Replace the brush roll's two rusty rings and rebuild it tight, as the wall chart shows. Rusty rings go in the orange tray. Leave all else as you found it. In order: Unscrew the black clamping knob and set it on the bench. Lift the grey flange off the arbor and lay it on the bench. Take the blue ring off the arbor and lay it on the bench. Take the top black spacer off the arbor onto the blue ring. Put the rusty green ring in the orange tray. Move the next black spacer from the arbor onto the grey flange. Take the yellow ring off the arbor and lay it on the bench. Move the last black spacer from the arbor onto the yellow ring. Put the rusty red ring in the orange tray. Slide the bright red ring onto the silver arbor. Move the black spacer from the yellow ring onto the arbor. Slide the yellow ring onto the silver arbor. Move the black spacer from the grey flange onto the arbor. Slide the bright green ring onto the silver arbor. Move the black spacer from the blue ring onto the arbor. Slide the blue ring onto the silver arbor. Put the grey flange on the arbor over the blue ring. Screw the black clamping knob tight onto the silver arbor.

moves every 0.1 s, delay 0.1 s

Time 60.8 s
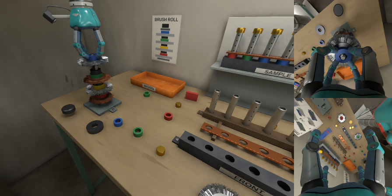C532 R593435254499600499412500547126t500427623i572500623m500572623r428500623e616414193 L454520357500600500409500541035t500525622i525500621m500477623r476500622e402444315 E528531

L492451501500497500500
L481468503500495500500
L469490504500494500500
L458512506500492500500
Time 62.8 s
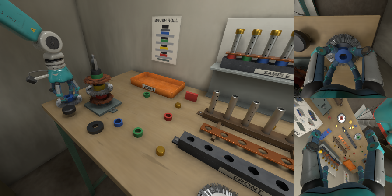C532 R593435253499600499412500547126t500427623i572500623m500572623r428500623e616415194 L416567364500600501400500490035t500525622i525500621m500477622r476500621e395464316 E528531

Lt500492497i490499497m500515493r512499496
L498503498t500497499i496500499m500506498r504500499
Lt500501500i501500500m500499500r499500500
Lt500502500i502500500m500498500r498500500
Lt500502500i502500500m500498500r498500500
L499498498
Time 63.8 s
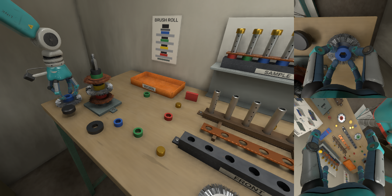C532 R593435254499600499411500547126t500427623i572500623m500572623r428500623e616414193 L416563363500600501400500491040t500528622i528500621m500474622r473500622e394461314 E528531

L511439502500511500500t500502501i503500501m500495500
L519440505499513500500i503500501r497500501
L531445507499515500500t500502501i503500501m500497500
L541451507500516500500i502500501
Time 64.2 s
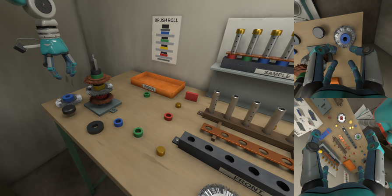C532 R593435254499600499412500547126t500427623i572500623m500572623r428500623e616414194 L420539365500600500400500505046t500530622i529500622m500470623r471500623e390450310 E528531

L547456501500516500500
L548459493500515500500e520483507
L545463484500513500500r499500500
L540471479500511500500
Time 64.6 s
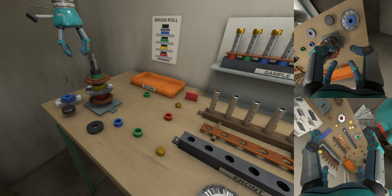C532 R593435254499600499412500547126t500427623i572500623m500572623r428500623e616414193 L440520365500600500404500528048t500531623i531500623m500469623r470500623e397444312 E528531

L531490480500508500500
L521511485499505500500
L511532492499503500500
L503544497
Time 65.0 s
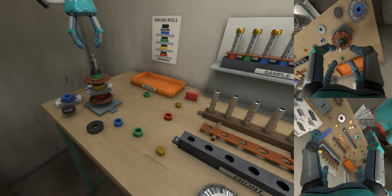C532 R593435254499600499411500547126t500427623i572500623m500572623r428500623e616414194 L454515358500600500408500540048t500531623i531500623m500469623r469500623e401441314 E528531

L500540499
L499530499
L499519499
L499511499
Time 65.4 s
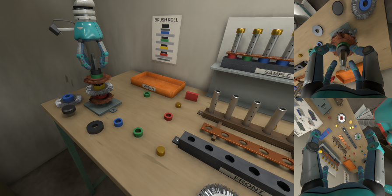C532 R593435254499600499411500547126t500427623i572500623m500572623r428500623e616414193 L455532357500600500409500541048t500531623i531500623m500469623r469500623e404447317 E528531

L500505499
hold
hold
hold
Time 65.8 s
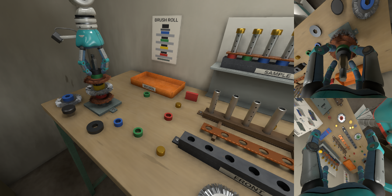C532 R593435254499600499412500547126t500427623i572500623m500572623r428500623e616414194 L455535357500600500409500541048t500531623i531500623m500469623r469500623e405448318 E528531

hold
L499498500
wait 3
L499499499t500495500i496500500m500504500r504500500
L498500500
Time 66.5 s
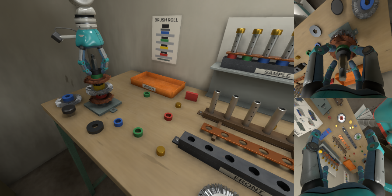C532 R593435254499600499412500547126t500427623i572500623m500572623r428500623e616414194 L454535357500600500409500541048t500531623i531500623m500469623r469500623e405448318 E528531

Lt500495500i496500500m500504500r504500500
Lt500495500i496500500m500504500r504500500
Lt500495500i496500500m500504500r504500500
Lt500495500i496500500m500504500r504500500
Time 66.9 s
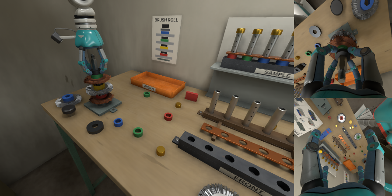C532 R593435254499600499412500547126t500427623i572500623m500572623r428500623e616414193 L454535357500600500409500541037t500524623i526500623m500474623r474500623e404449318 E528531

Lt500495500i496500500m500504500r504500500
Lt500499500i496500500m500502500r504500500
Li501500500m500499500r504500500
Lt500498499i499500500m500501500r500500501
Lt500492497i491500497m500510497r507500497
L500497499t500487494i483500493m500517493r514500493
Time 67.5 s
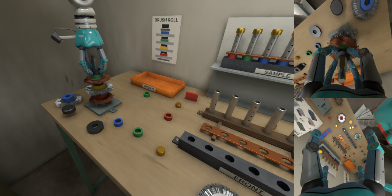C532 R593435254499600499412500547126t500427623i572500623m500572623r428500623e616414194 L454535358500600500409500541033t500522624i525500623m500475623r478500623e404449318 E528531

L500492499r515500493
L500484499e498490496
L500473499r513500494
L500463499t500489495
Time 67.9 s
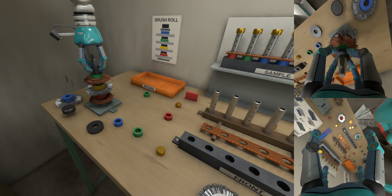C532 R593435254499600499412500547126t500427623i572500623m500572623r428500623e616414193 L454533357500600500409500541030t500520623i523500623m500477623r479500622e404447317 E528531

L500459499
L498460500
L488472502500499500500
L476486504500496500500
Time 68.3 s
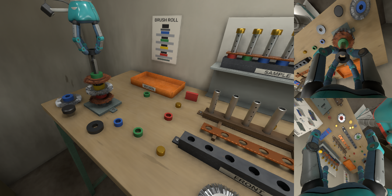C532 R593435254499600499412500547126t500427623i572500623m500572623r428500623e616414194 L454517357500600500409500541030t500520623i523500623m500477623r479500622e401441314 E528531

L461500506500492500500
L451512507500490500500
L449522507500488500500
L451529507500486500500
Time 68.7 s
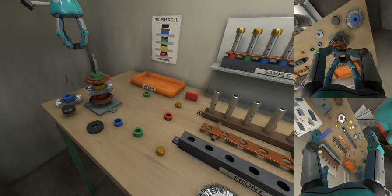C532 R593435254499600499411500547126t500427623i572500623m500572623r428500623e616414194 L439516360500600500405500532030t500520623i523500623m500477623r479500622e393442309 E528531

L459538507501484500500
L467547505501484500500e498512503
L476553503500485500500
L484554503500486500500t500488495i484500493m501516493r514500494
